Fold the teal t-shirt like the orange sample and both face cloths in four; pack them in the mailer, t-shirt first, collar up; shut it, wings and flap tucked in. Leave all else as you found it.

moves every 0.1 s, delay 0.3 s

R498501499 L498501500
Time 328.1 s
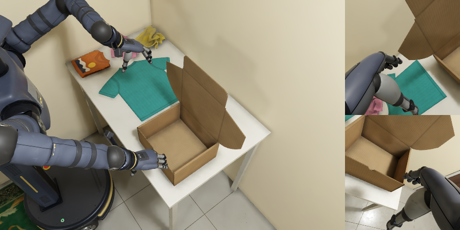C554 R475735361500600501588500547096t515488623i521606624m504606625r487607622l472604602e399632324 L462700458500600500412500453096t515512623i521394624m504394625r487393622l472396602e388662508

hold
R499500499 L499501497498500500500
L499502493495499499500
L499504490491499499500e501506503
L499505486487499499500e500506505
L498505482484498498500e501509506
L497505479480497499500e501511507
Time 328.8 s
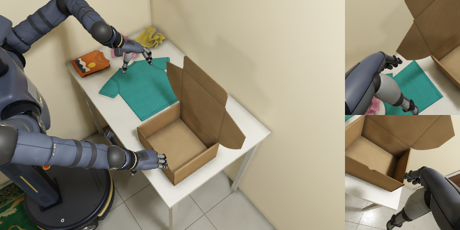C554 R476735361500600500588500547096t515488623i521606624m504606625r487607622l472604602e399632324 L462701456501600497412499452096t515512623i521394624m504394625r487393622l472396602e388663508

L497504476476495500500e500512509
L496501472472494501500e500512509
L494498470469493502500e499513510
L493493470466492504500e498515512
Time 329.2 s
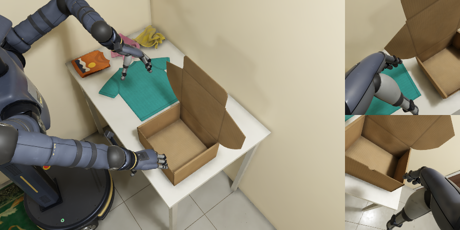C554 R476735361500600500588500547096t515488623i521606624m504606625r487607622l472604602e399632324 L462703447503595469414487451096t515512623i521394624m504394625r487393622l472396602e387665511

L491488469462491506500e498515512
L491482471459489509500e497518514
L490477474457488512500e497520514
L490471478454487515500e496520514
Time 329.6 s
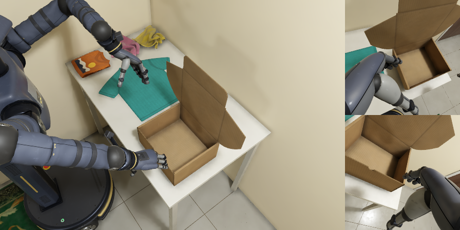C554 R476735361500600500588500547096t515488623i521606624m504606625r487607622l472604602e399632324 L460700432505570429421459454096t515512623i521394624m504394625r487393622l472396602e386668515

L491466484452487519500e495522515
L492463492450487523500e495522514
L493461500448488526500e494526515
L496461510446489528500e493528515
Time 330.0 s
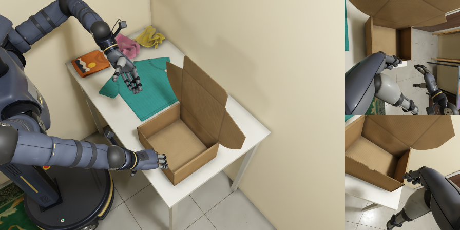C554 R476735361500600500588500547096t515488623i521606624m504606625r487607622l472604602e399632324 L458688421512521403436427476096t515512623i521394624m504394625r487393622l472396602e383673522

L499463520445490530500e493530514
L502469529445492532500
L505477537444493534500
L508486545443493534500
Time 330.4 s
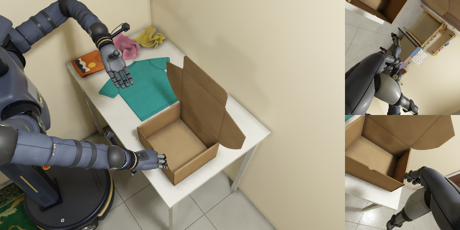C554 R476735361500600500588500547096t515488623i521606624m504606625r487607622l472604602e399633324 L457667423539450423473414542096t515512623i521394624m504394625r487393622l472396602e379679529

L509498551443493534500
L509511555443493534500e489541509
L508524556444492533500e488536507
L505536555446490532500e487535506
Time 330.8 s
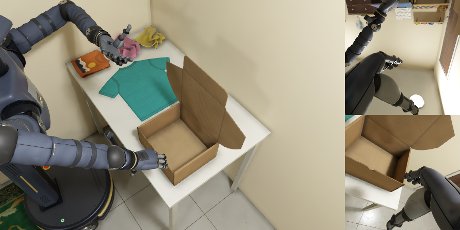C554 R476735361500600500588500547096t515488623i521606624m504606625r487607622l472604602e399632324 L462658443576438482497469595096t515512623i521394624m504394625r487393622l472396602e374689535

L501547552448489532500e486533505
L495555548450487531500e485528505
L488561542453485529500e484524505
L482565536457483528500e484522505
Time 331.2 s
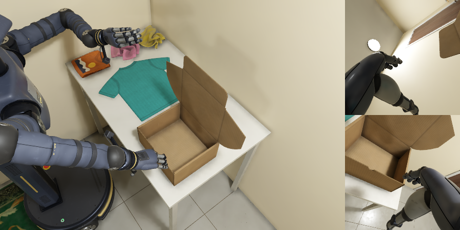C554 R476735361500600500588500547096t515488623i521606624m504606625r487607622l472604602e399632324 L466672469596489527481545587096t515512623i521394624m504394625r487393622l472396602e368703539

L475566531461482527500e484520503
L469564525465482526500e484517503
L464561520469481525500e485516502
L461556516474480523500e486515502
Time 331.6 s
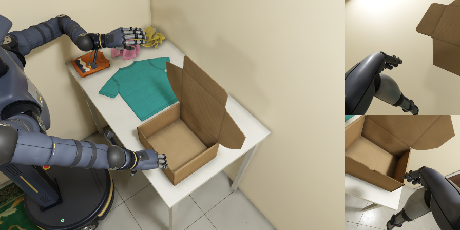C554 R476735361500600500588500547096t515488623i521606624m504606625r487607622l472604602e399632324 L460701487579551534439572535096t515512623i521394624m504394625r487393622l472396602e360713542

L459550512478481522500e487512501
L458544509481482521500e488511501
L459538506485483519500e490509501
L461532505488485517500
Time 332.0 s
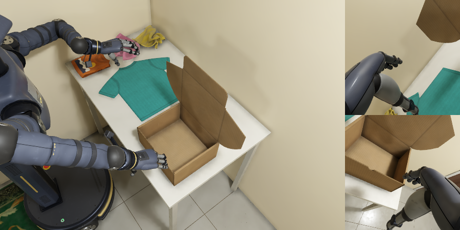C554 R476735361500600500588500547096t515488623i521606624m504606625r487607622l472604602e399632324 L443728496546586520415550484096t515512623i521394624m504394625r487393622l472396602e352721544

L464526504491487515500
L465522505493488513500
R495497503 L468518507494490511500
R494496505 L472514508495492509500
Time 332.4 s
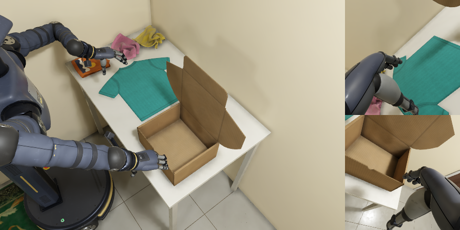C554 R476736360500600501588500547096t515488623i521606624m504606625r487607622l472604602e399632324 L426744497518598507413519456096t515512623i521394624m504394625r487393622l472396602e346725544

L476510509497493506500
R492494507 L480506509498496503500
L485504510499498501500
R490493507
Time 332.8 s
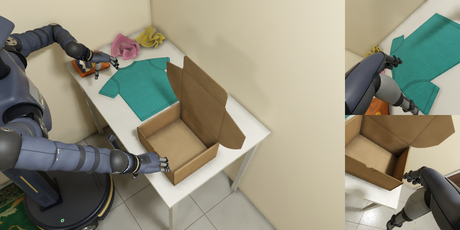C554 R477737359499600501588500547096t515488623i521606624m504606625r487607622l472604602e399632324 L415750496502600501418502443096t515512623i521394624m504394625r487393622l472396602e343727544

hold
hold
L489499504499500499500 B500500500
hold
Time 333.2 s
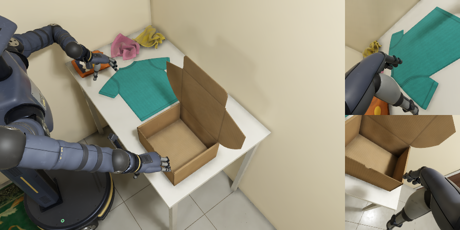C554 R478737360499600501588501547096t515488623i521606624m504606625r487607622l472604602e399631326 L414752496499600500419499442096t515512623i521394624m504394625r487393622l472396602e341728545

hold
R493496504 L491501508500499499500
R493496505
L493500504499500499500 B500500500
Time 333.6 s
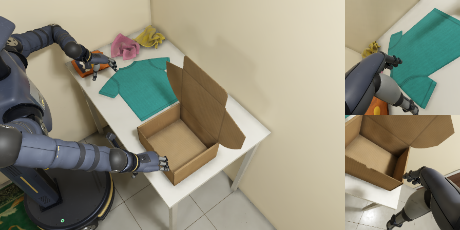C554 R477736359499600501588500547096t515488623i521606624m504606625r487607622l472604602e398630326 L414752495500600499418499443096t515512623i521394624m504394625r487393622l472396602e342728545

L495500501
R492494505 L497500498
L501501498
R500499502 L503502498500500500500
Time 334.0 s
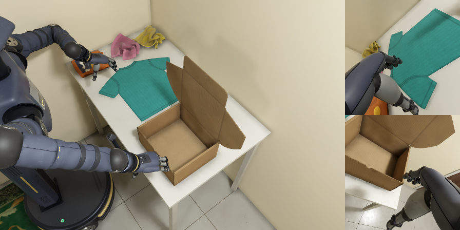C554 R477737360499600501588500547096t515488623i521606624m504606625r487607622l472604602e399631326 L414751495500600499418500443096t515512623i521394624m504394625r487393622l472396602e342728544

L502503502 B500500500
hold
L499500500
R497500498 B500500498
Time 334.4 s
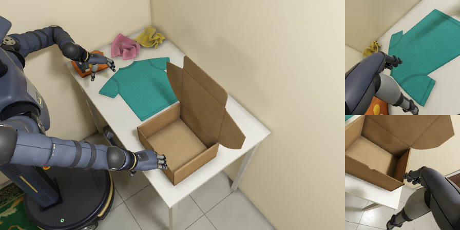C554 R475735361500600501588500547096t515488623i521606624m504606625r487607622l472604602e399632325 L412751495501600499418500442096t515512623i521394624m504394625r487393622l472396602e345729543

B500500490
B500500474
R499500498 L500501498 B500500457
R499501496 B500500444
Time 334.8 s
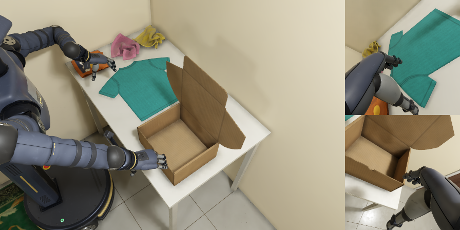C554 R475735361500600500588500547096t515488623i521606624m504606625r487607622l472604602e399632325 L413751495501600499418500443096t515512623i521394624m504394625r487393622l472396602e345729543

R498501496 L500500497500500500500 B500500436
B500500433
R497500499 B500500437
B500500446
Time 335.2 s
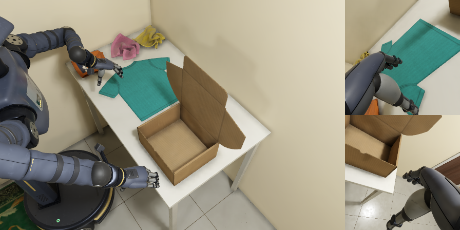C554 R467735342500600500594500534096t515488623i521606624m504606625r487607622l472604602e389632317 L423752483501600499411500454096t515512623i521394624m504394625r487393622l472396602e360729540

B500500460
R500500500 L498501500 B500500476
hold
R500500501 L498501502
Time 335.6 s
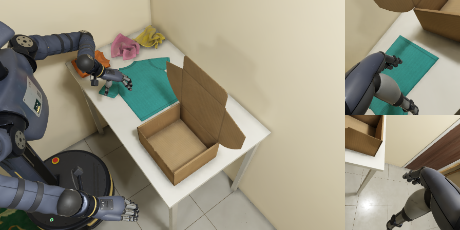C554 R453735321500600501598500519096t515488623i521606624m504606625r487607622l472604602e369632308 L434751467500600498405500470096t515512623i521394624m504394625r487393622l472396602e383729533

L498500501
hold
hold
hold
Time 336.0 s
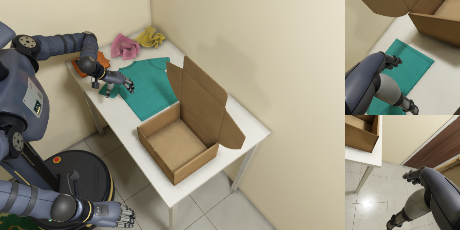C554 R450735316500600501599500515096t515488623i521606624m504606625r487607622l472604602e366632307 L436752463500600498404500473096t515512623i521394624m504394625r487393622l472396602e388729531

hold
hold
hold
R498497500e513497501 L499497500e500496500
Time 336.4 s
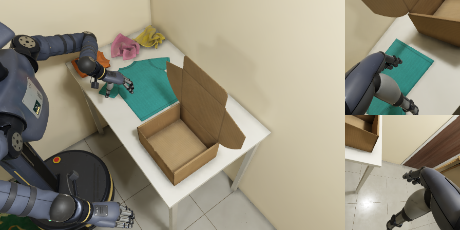C554 R450735316500600500599500514096t515488623i521606624m504606625r487607622l472604602e365632307 L436751463500600498404500474096t515512623i521394624m504394625r487393622l472396602e388729531

R499490499e513490501 L499490499e500489500
R499482499e512483501 L498482499e501482499
R498476499e510479502 L498476499e502478499
R497474499e510477503 L498474500e503477499
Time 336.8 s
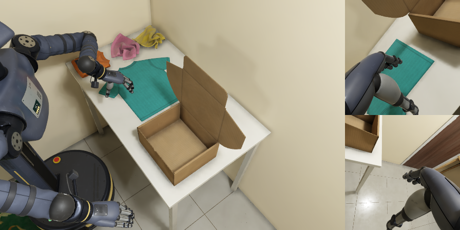C554 R449734316500600500599500514096t515488623i521606624m504606625r487607622l472604602e365632307 L436750463500600498404500474096t515512623i521394624m504394625r487393622l472396602e388729531

R498476499e511478503 L499476500e502478499
R498480499e513480501 L499480499e501479499
R499481499e514480501 L499481499e500479500
R498484499e516481500 L499484499e499480500
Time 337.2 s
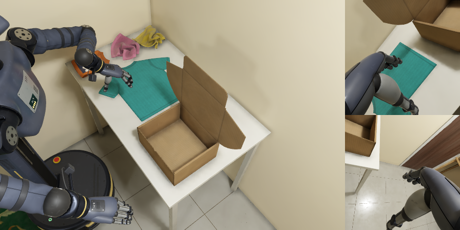C554 R449723316500600500599500515096t515488623i521606624m504606625r487607622l472604602e364623308 L435740463500600498404500474096t515512623i521394624m504394625r487393622l472396602e388720531

R498490499e517486499 L498490499e498486500
Re516495500
hold
hold
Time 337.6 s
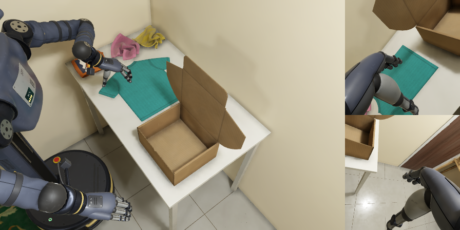C554 R450716316500600500599500515096t515488623i521606624m504606625r487607622l472604602e365614307 L436732463500600498404500474096t515512623i521394624m504394625r487393622l472396602e388710531

hold
hold
hold
R500500500501500498500
R503500502502500496500
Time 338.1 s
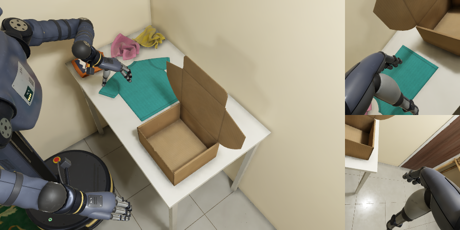C554 R450715316500600500599500515096t515488623i521606624m504606625r487607622l472604602e365612307 L436731463500600498404500473096t515512623i521394624m504394625r487393622l472396602e388709531

R506500503504500494500
R509500505505501492500
R512499506506501489500
R514499508506502487500
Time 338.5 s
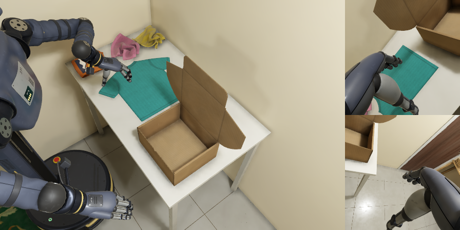C554 R451715317504600503599496515096t515488623i521606624m504606625r487607622l472604602e365613306 L436731463500600498404500473096t515512623i521394624m504394625r487393622l472396602e388709531

R515498508507503486500e506527478
R516497508507504485500e505534475
R517497508507506485500e507538475
R517498507507508486500e510541476 L499500499
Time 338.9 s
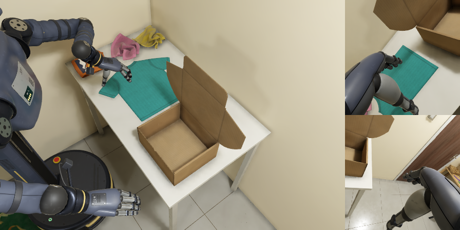C554 R457715321518598510597481512096t515488623i521606624m504606625r487607622l472604602e363620299 L435731463500600498404500474096t515512623i521394624m504394625r487393622l472396602e388709531

R516500508506509487500e512547477
R514503510505510490500e516550480
R512507513505510493500e520554483
R510510516504510496500e523559486
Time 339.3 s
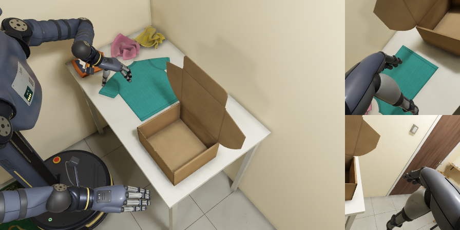C554 R467713325542589518590457498096t515488623i521606624m504606625r487607622l472604602e361636288 L436731463500600498404500474096t515512623i521394624m504394625r487393622l472396602e388709531

R507513522504509500500e527564491
R504515528503506504500e530565496
R500516534501503507500e533566502
R495515541500500510500e536565508
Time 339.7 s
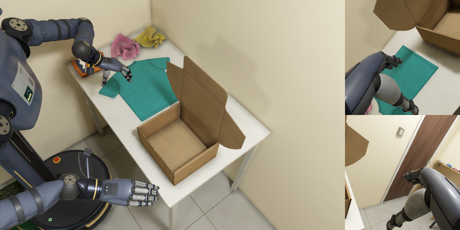C554 R473715331552584517585450483096t515488623i521606624m504606625r487607622l472604602e365656280 L436731463500600498404500474096t515512623i521394624m504394625r487393622l472396602e388709531

R491514546499496512500e539561515
R487512549497492513500e541554520
R483509550495489513500
R479506549494487512500
